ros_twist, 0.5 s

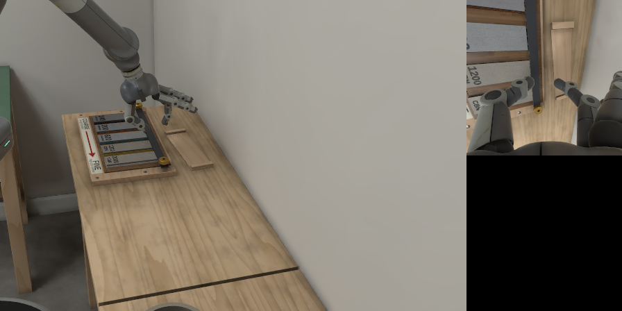R 515 354 110, 28 22 -93, 89 31 34, 38, tips 0 -32 175, 30 125 157, 0 30 178, -30 124 157. Base. Camera 870 -1307 911, -6 88 -47, 100 9 4

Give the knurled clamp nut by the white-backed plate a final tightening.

twist: {linear: {x: 0.068, y: -0.149, z: -0.029}, angular: {x: -0.52, y: 0.32, z: 0.99}}
gripper: {position: 0.038}
thumb: {thumb_x: 0.000, thumb_y: 0.000, thumb_z: 0.000}
index: {index_x: 0.000, index_y: 0.000, index_z: 0.000}
middle: {middle_x: 0.000, middle_y: 0.000, middle_z: 0.000}
ring: {ring_x: 0.000, ring_y: 0.000, ring_z: 0.000}
cmd_vel: {linear: {x: 0.000, y: 0.000}, angular: {z: 0.000}}
